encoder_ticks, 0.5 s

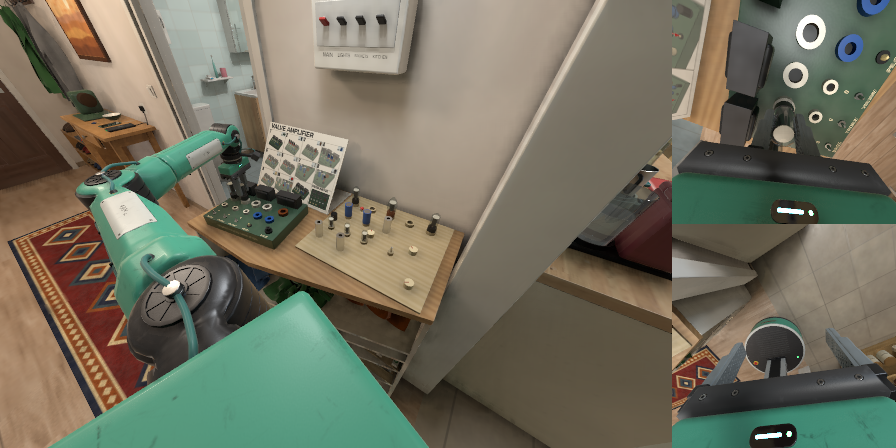R joints 84 39 -61 105 -88 115 -114, 551 -187 250, 0 0 -100, 0 -100 0, 110. L joints 99 104 -97 67 -93 91 88, 282 882 108, 1 0 -100, -82 -57 -1, 28. Torso joints 605. Base. Head 52 40. Camera 106 69 566, 47 60 -64, 79 -62 0
3005,2486,1348,3245,1047,3358,750,110,3180,3233,948,2815,991,3081,3047,28,605,0,0,2048,2639,2502

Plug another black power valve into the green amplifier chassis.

3007,2482,1347,3240,1046,3359,750,110,3170,3228,924,2806,1008,3054,3044,1,604,0,0,2048,2639,2502
